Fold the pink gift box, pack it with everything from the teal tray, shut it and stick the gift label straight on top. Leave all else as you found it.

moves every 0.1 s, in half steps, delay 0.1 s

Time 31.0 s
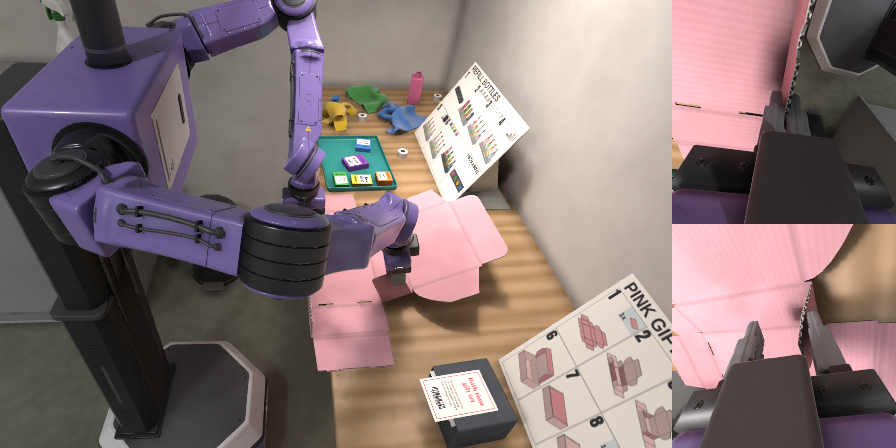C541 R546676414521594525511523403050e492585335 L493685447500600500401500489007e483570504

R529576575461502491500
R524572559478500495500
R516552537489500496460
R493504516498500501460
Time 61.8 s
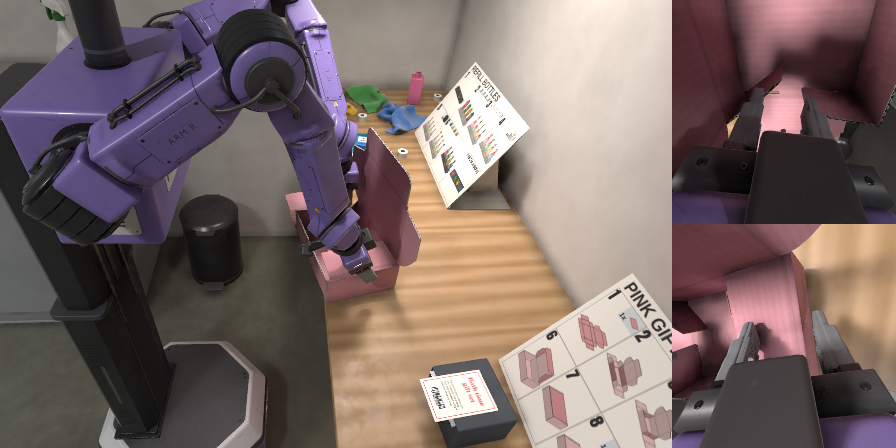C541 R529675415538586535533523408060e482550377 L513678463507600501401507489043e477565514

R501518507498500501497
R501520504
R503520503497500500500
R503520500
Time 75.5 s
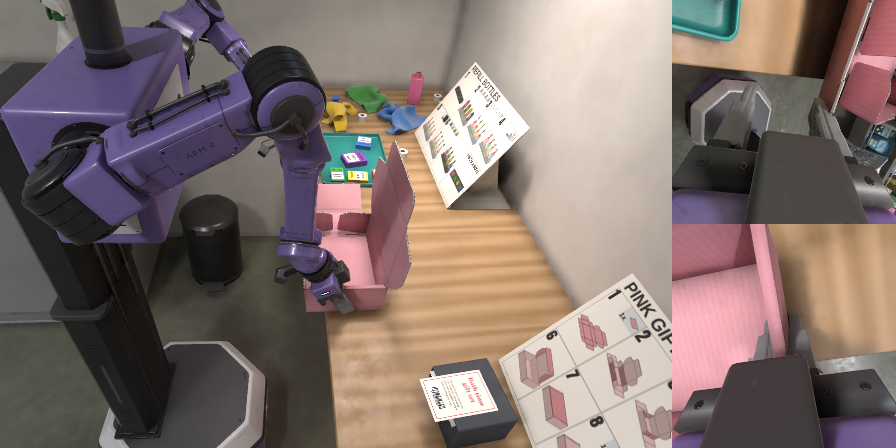C541 R520692400549587504508500400013e488562380 L494688494531578446508441420060e421592557

L543428442521502503500e623366453
L548434436524500503500e636360429
L552442429528500505500e642362405
L554450428532500504500e635374387
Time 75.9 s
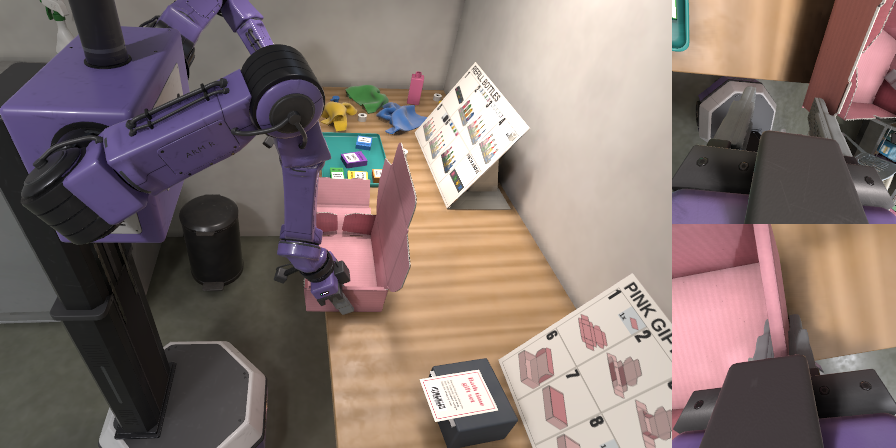C541 R520692399548587502506500400014e488562381 L499677488530584454509450414060e436574552

L554454428535500504500
L557454431531498500500
L559454434525496492500
L550464439521494487500
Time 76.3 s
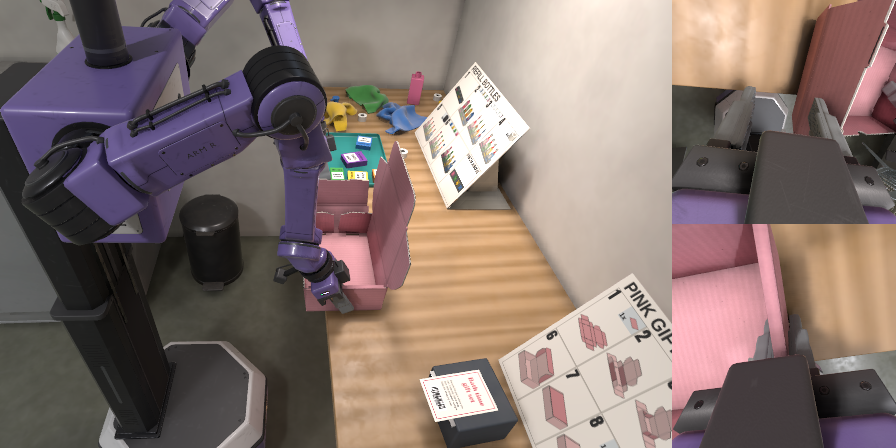C541 R520692400548587504509500400013e488562380 L507670477527591469509466406060e455557536

L536478440517494483500
L522496442513494481500
L513512441507494478500
L510524447505492475500
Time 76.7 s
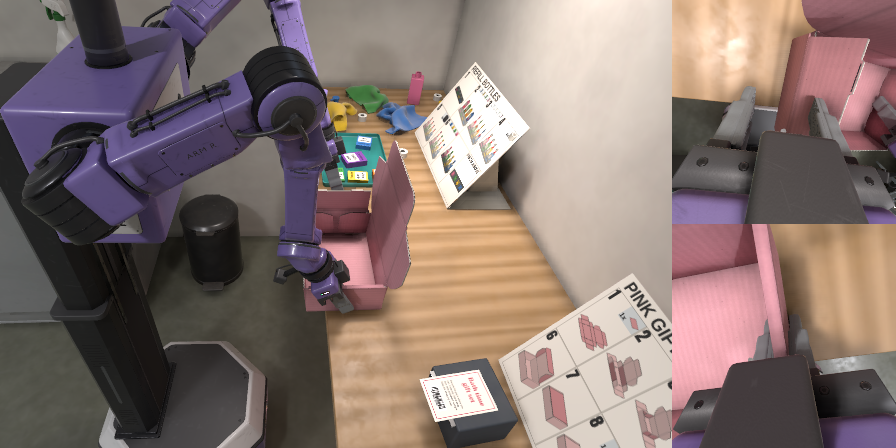C541 R520692400548587505509500400013e488562380 L513666468534592480510475404060e462552525

L508534451501492473500
L506530461500494479500
L505522475
hold
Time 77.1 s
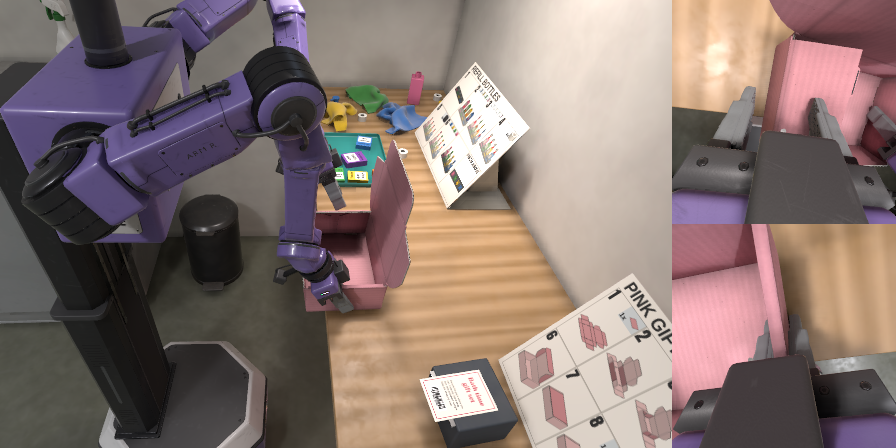C541 R520692400549587505510500400013e488562380 L514669461546587484510476403060e469562526

hold
hold
hold
L502512490500502500500
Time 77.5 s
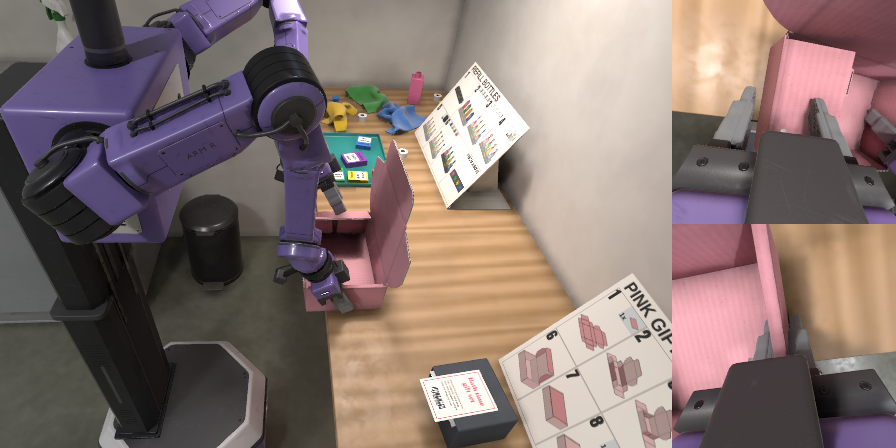C541 R520692400549587505510500400013e488562380 L514670460549586484510476403060e470565526

L506522482
L506528479
L504530480501502502500
L503528485
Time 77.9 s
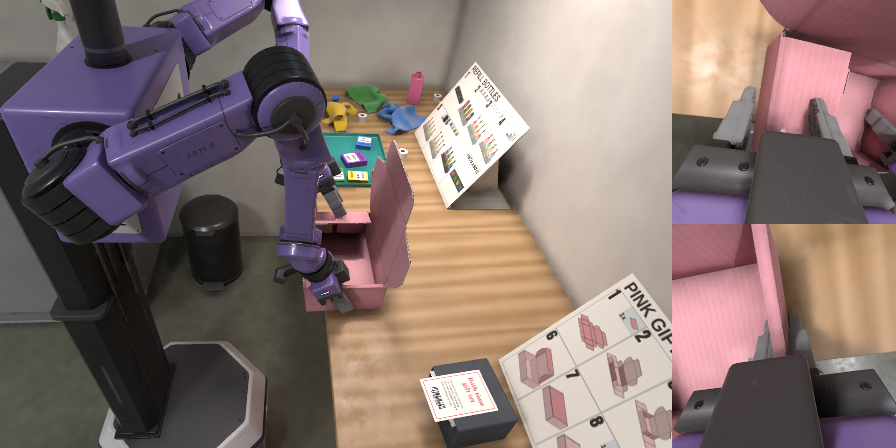C541 R520692400548587505510500400013e488562380 L515672458549585483509476403060e472567524

L502526487
L502526490503502500500
L501526492
L502526496503500500500
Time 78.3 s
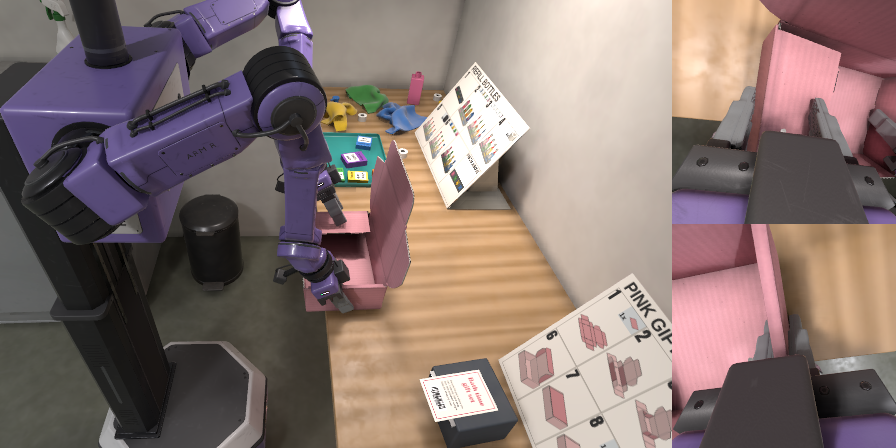C541 R520692400548587505510500400013e488562380 L515676456549586483509476403060e475570522

L502526499504500502500
L501526502
L501528502504500502494
L501528504
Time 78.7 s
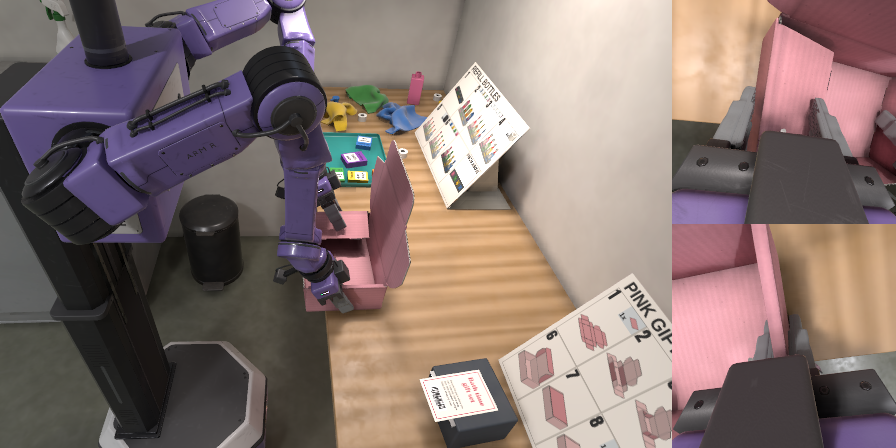C541 R520692400548587505510500400013e488562380 L515679455549586485509478403060e477572521

L502528506501500502495
L501530507
L501530507500500500494
L501528507503500500495
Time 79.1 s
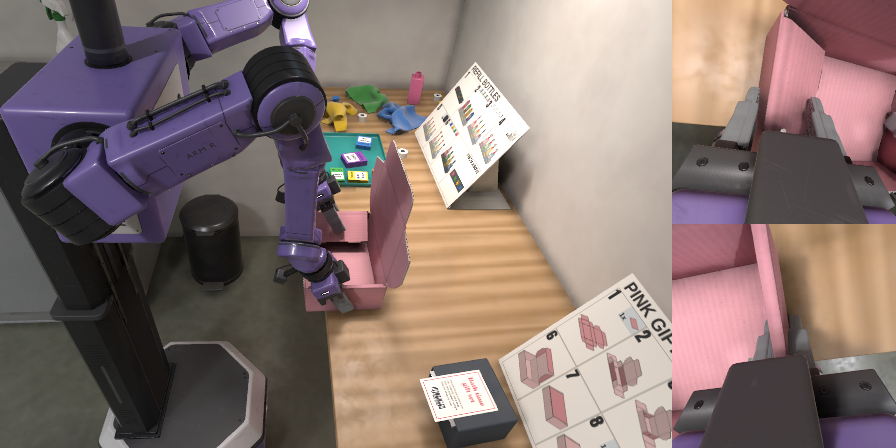C541 R520692400548587505510500400013e488562380 L515683456548586485509479403052e478575520

L501530507503500500496
L502526506
L501524507504500502493
L501524504506500500500
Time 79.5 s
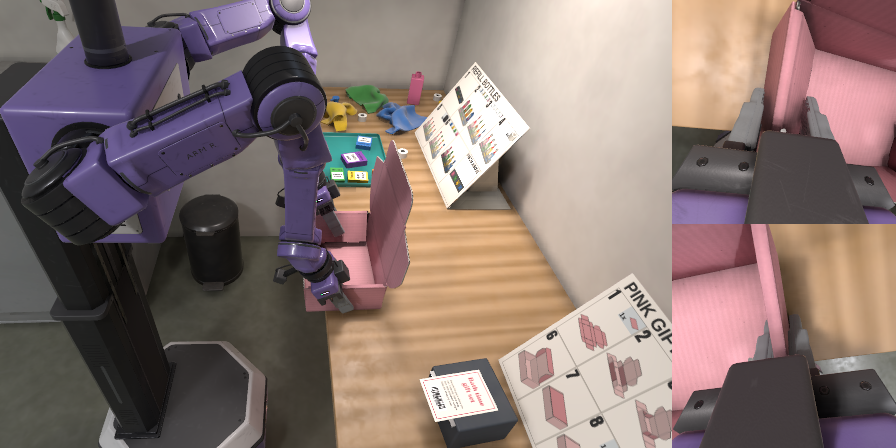C541 R520692400548587505510500400013e488562380 L515687457548586486509480402043e479578520

L503522503
L503516503
L501510504503500500495
L501506507511500501500
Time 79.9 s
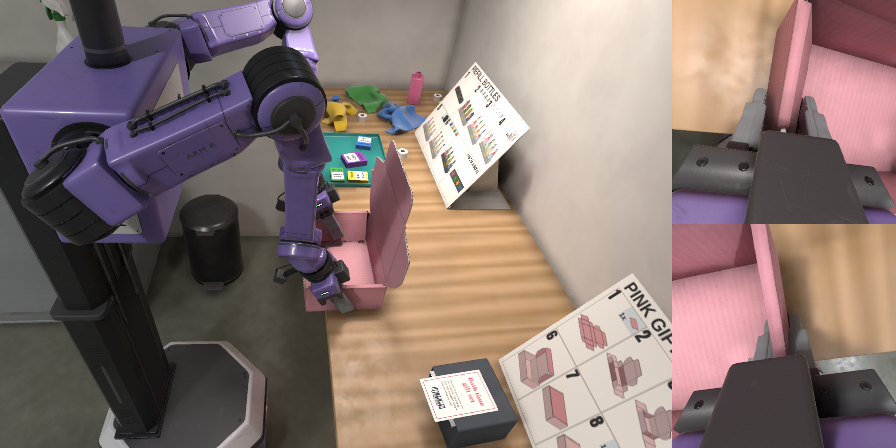C541 R520692400548587505510500400013e488562380 L515690457548587488509482402039e480580519

L501504507518500503500
L501502510524500503500
L500502513525500502493e518476448
L500502513523500502500
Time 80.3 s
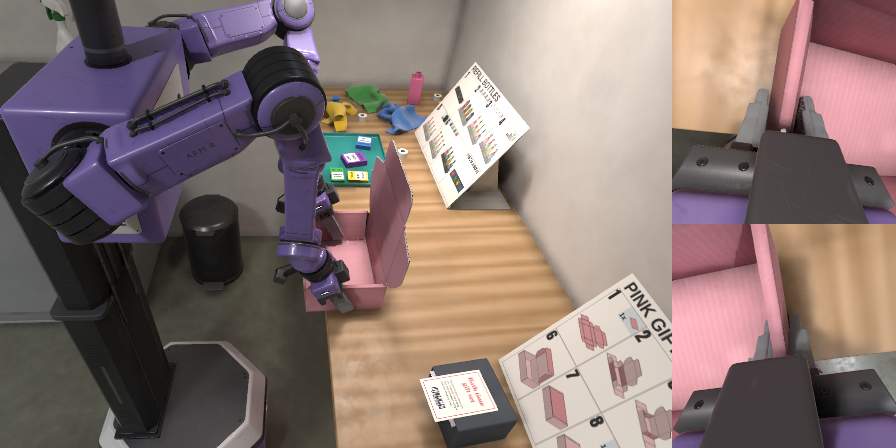C541 R520692400548587505510500400013e488562380 L515691458548588494509488401034e481579515

L502502514520500502493
L502502514
L502502512508498501490
L502500509506498500490
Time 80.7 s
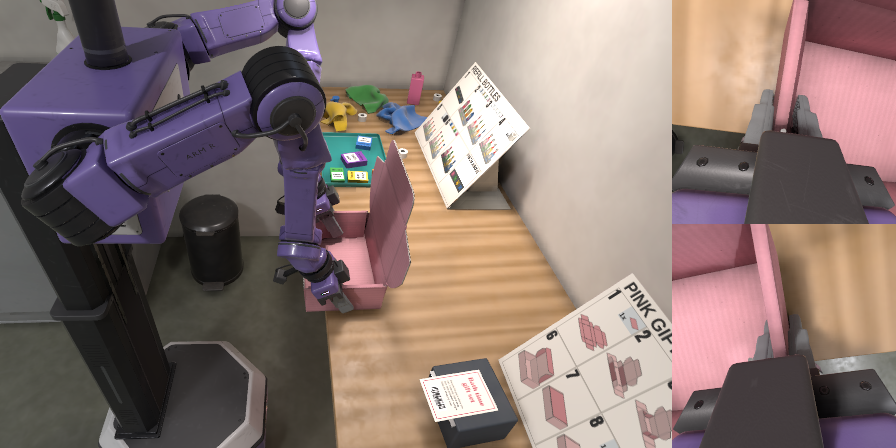C541 R520692400548587505510500400013e488562380 L515690459547588502508497400024e483576510

L503500503504500502491
L503500503504500502491
L503500500503500500492
L503500500503500500493
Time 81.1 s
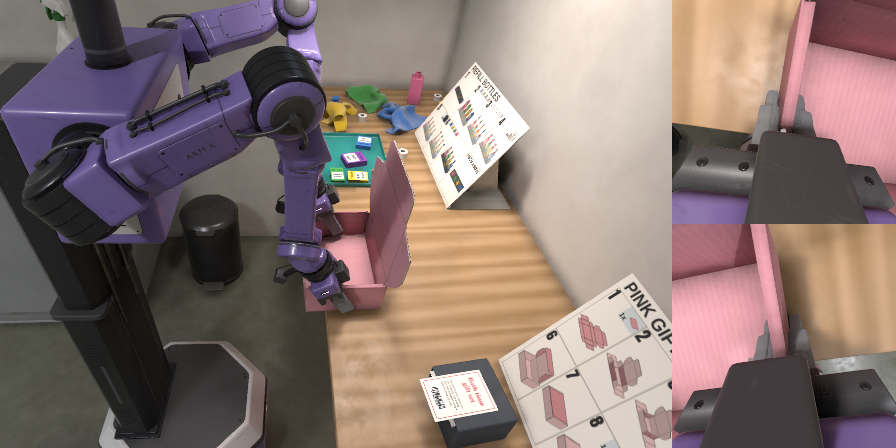C541 R520692400548587505510500400013e488562380 L514690460547588503509499400014e483575509

L502500499500500500493
L503500497500500500494
L503500497500500500494
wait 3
R515510503 L517500499
R531510505 L531500500
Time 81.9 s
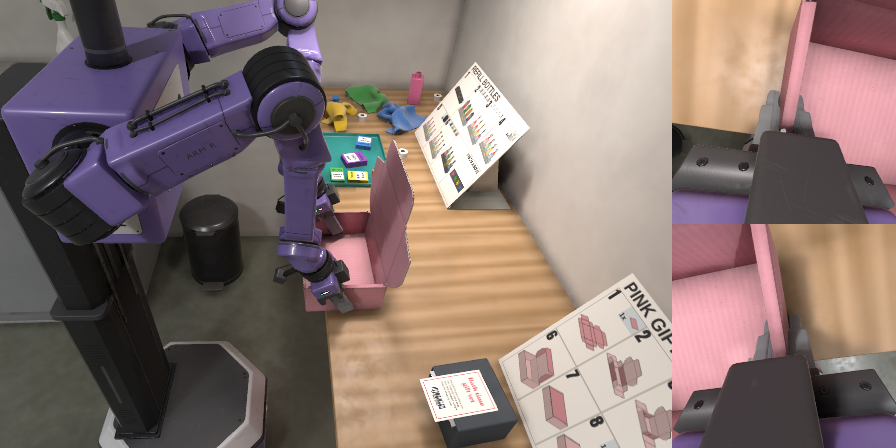C541 R520692400548587505509500400013e488562380 L515690460547588504509500400013e483575509

R546510505 L547500502
R552510506 L551502501
R544510505 L543504501
L527510498499498498509
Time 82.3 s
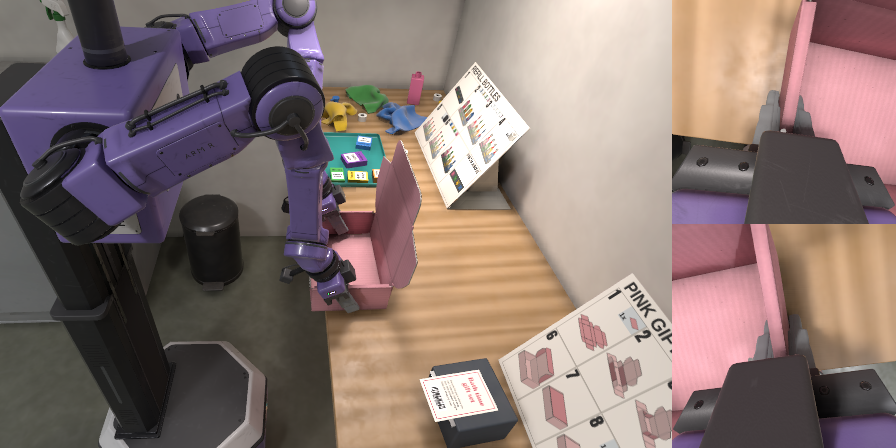C541 R524692401548588505509500400013e488562380 L519690460546588504508500400013e483575508

R517508504 L514514498
L506522498
L504526499500500497500
L503530497
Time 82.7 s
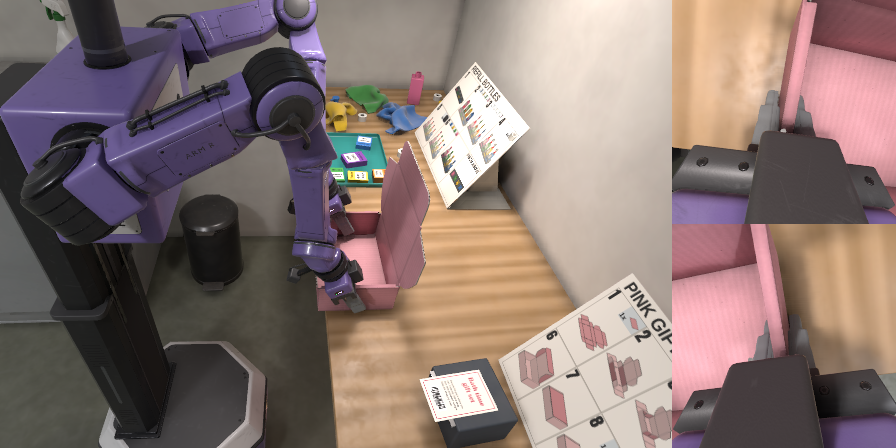C541 R526692401548588505509500400013e488563381 L522691461547588504509500400015e484576508

L503526497
hold
hold
hold
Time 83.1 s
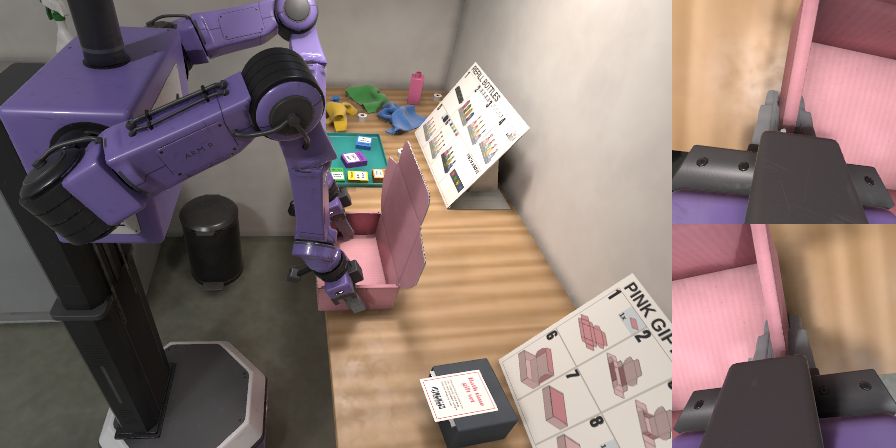C541 R526692401548588505509500400013e488563381 L522692461547588504509500400014e484577507

hold
R504506502 L503512497500500497490
R501502502 L502504499500500500500
R500502500 L500502497
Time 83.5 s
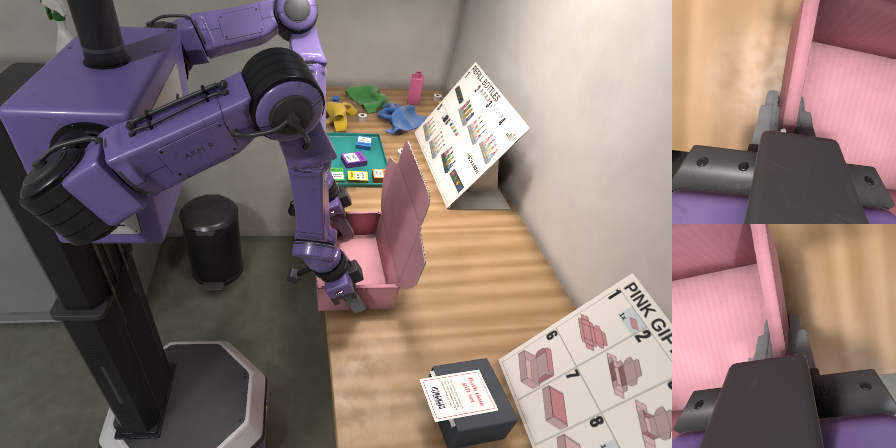C541 R526692401548588505509500400013e488563381 L522692461547588504509500400014e484577507

R501500502500500497500 L503500497
R510490502 L512490498
R518482503 L524482501
R531480505 L538480502499502498500
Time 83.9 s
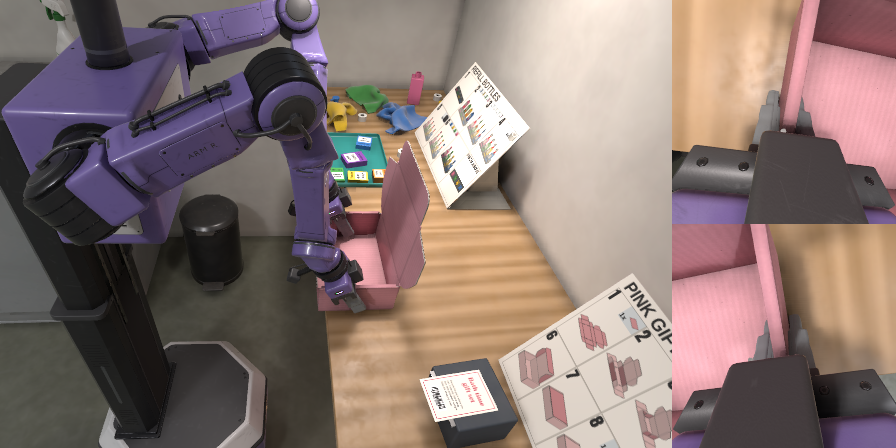C541 R527692401548588504509500400013e488562381 L522692461546588504508501400013e484576507

R539484506500502500500 L548484504
R546490508 L555492506
R547496509501502502500e502508509 L558496506498502501500
R541504507e507514502 L549504505
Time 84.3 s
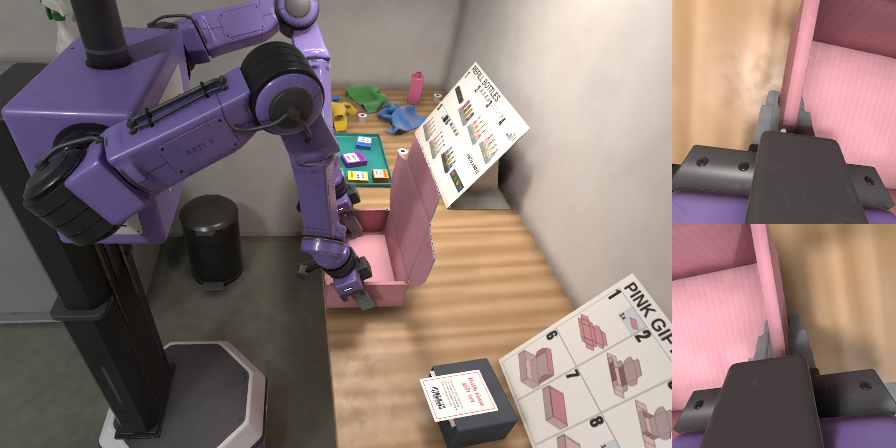C541 R532689401549587504507500400013e487561382 L528689461547588503507500400013e484574507

R529510507e512518492 L535510504
R520514504e512520490 L523516502
R514516504500498500521e512520490 L516516500
R508512503 L510512499
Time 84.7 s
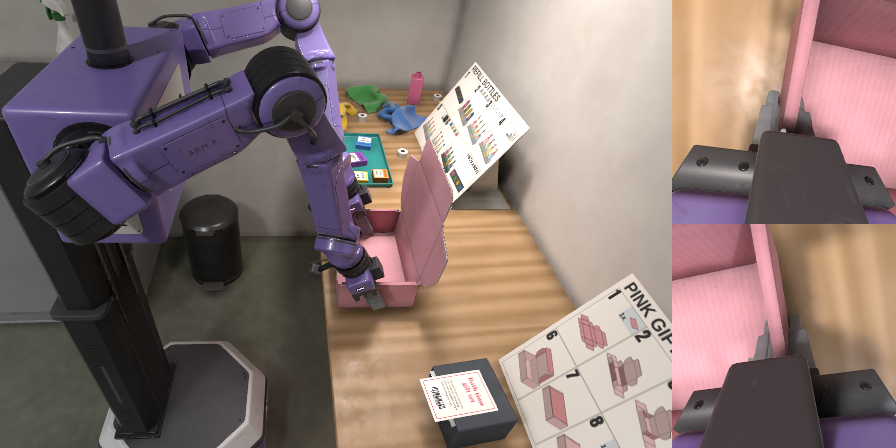C541 R537690402548588503506500400013e488563383 L534690462546589503506500400013e484575506

hold
hold
hold
Re512510474
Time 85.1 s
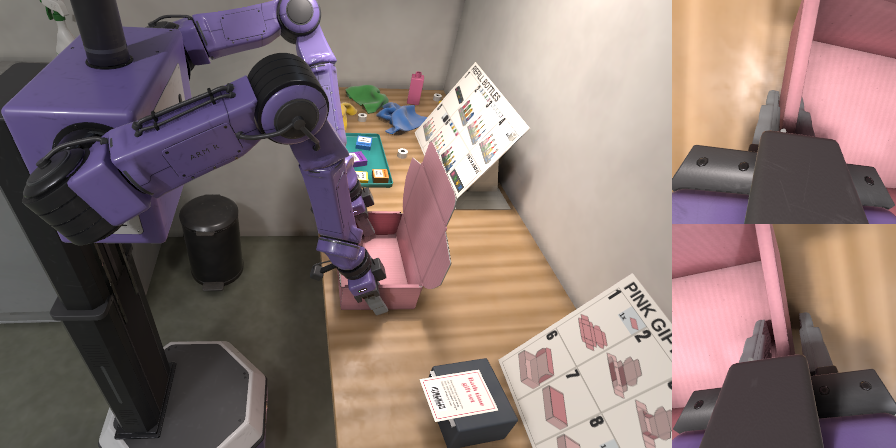C541 R538691402548588503507500400034e489565382 L535692462546589503506500400013e485577505

Re520514443
Re528522416
Re531532397
Re529542389
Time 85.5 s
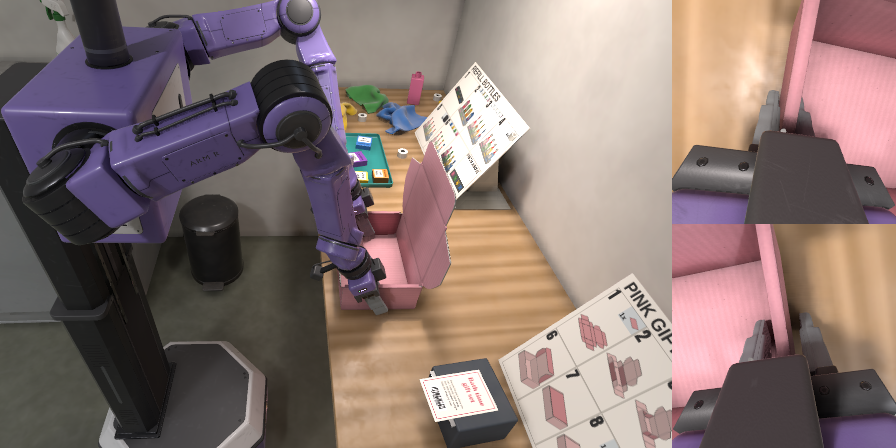C541 R538691402548588504507500400034e491566377 L535692462546589503506500400013e485577505

Re525552384
R499486498e513536395
R493450498e497496419
R486414496498502507500e478448443
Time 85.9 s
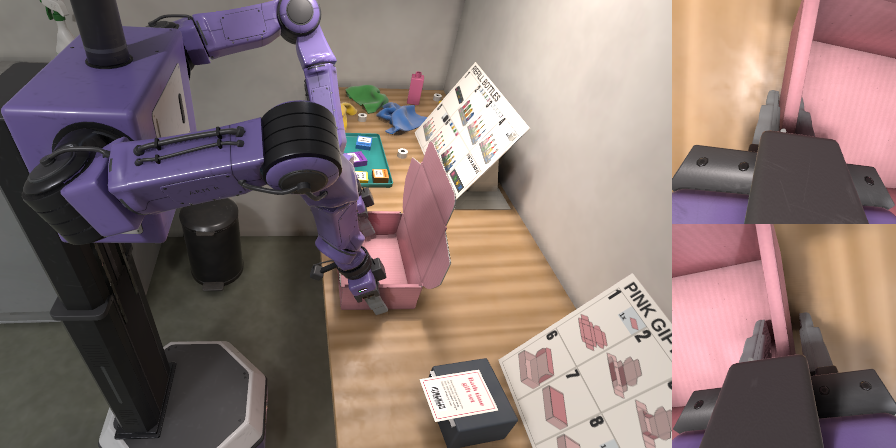C541 R538691402547588504507500400034e494571361 L536692462546589503506500400013e485577505

R482392494497502524500e467426449
R475386492497500542526e463428445 L498500501
R462388483498500547500e457436431
R446392470499498543500e449438422
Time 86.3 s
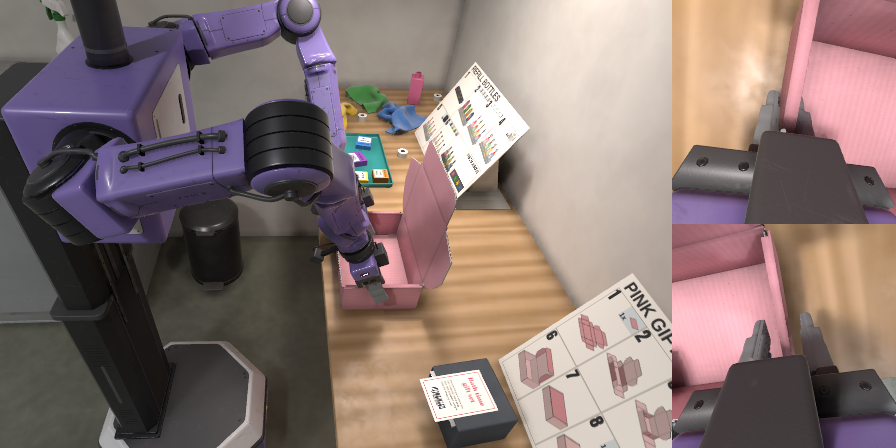C541 R536678401541591502506499400049e491564352 L536692462546589503507500400013e485577505

R427400449502498530500e438436411
R412406431
R402414416501500510500
R397418409
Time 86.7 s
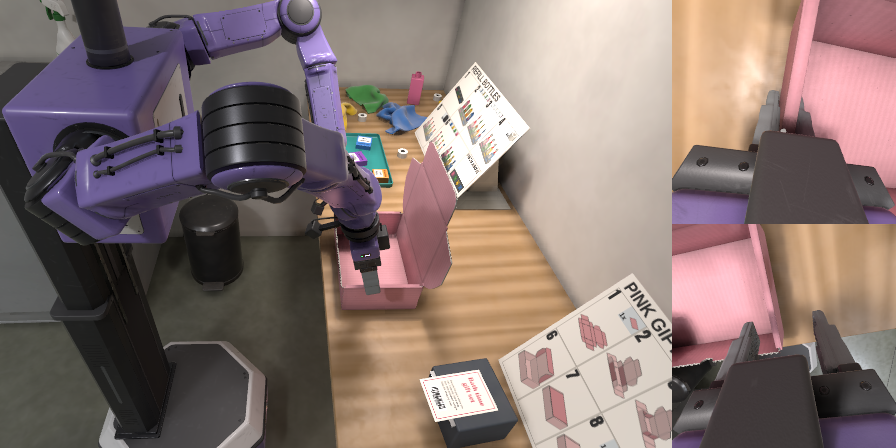C541 R527663395524597502507500400060e483554339 L536692462546589503506500400013e485577505

R395422408
R398424411
R420444434
R448466460
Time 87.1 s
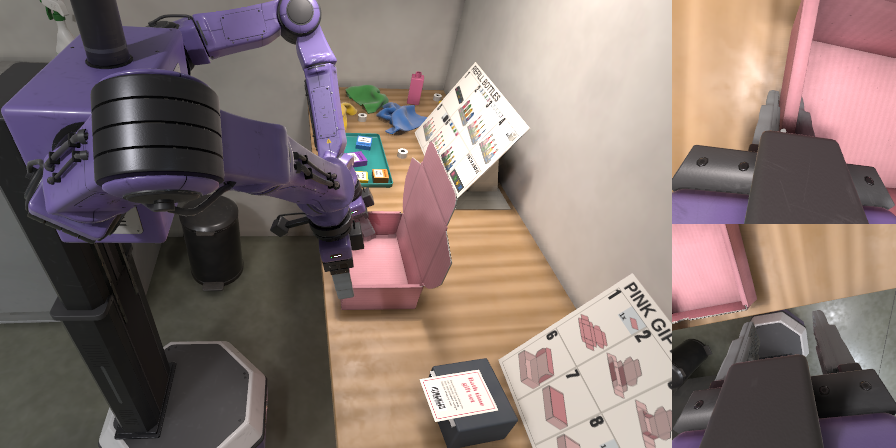C541 R513651382523597502507501400060e466546323 L536692462546589503506500400013e485577505

hold
hold
hold
hold
